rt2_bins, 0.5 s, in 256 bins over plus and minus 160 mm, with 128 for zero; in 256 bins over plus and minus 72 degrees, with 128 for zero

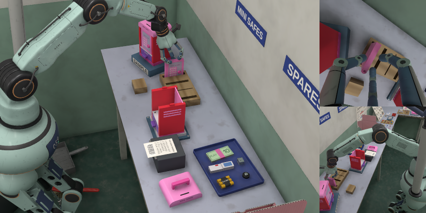R 532 461 940, 32 10 -94, 32 -95 0, 34, tips 0 -25 146, 22 13 146, -21 12 146. Base. Camera 561 -1177 2057, -4 75 -65, 100 6 0

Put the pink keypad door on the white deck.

0 136 130 109 128 127 128 219 128 133 128 124 126 128 132 126 128 128 128 128
